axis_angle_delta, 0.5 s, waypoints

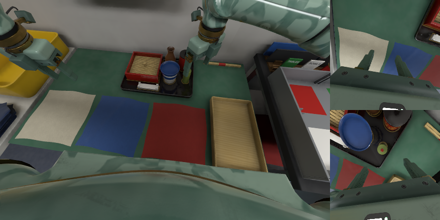R 529 -84 123, 3 3 -100, 66 -75 0, 100. L 412 381 149, 8 -1 -100, 1 -100 1, 60. Base. Head 6 64. Camera 176 6 440, 43 4 -90, 10 -100 0

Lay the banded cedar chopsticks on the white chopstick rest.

right position: 3.3 -10.0 -0.1; rotation: -0.06 0.02 1.00 21.6; gripper: 9.9
left position: 0.0 0.0 0.0; rotation: 0.95 0.31 0.04 0.1
base: 0.0 0.0 0.0
head: 0.0 -0.1
